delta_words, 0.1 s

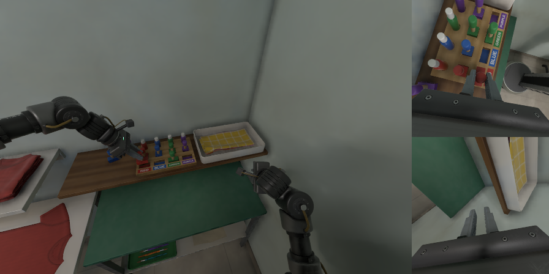R 206 561 399, 4 74 67, 4 -67 74, 18. L -285 503 457, 45 88 18, 31 4 -95, 22. Base. Head 0 41. Camera 1645, 0 66 75, 100 0 0

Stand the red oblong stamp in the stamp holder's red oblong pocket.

R right 0 L right 5 down 11 tipaway 0 close 6 B500500500
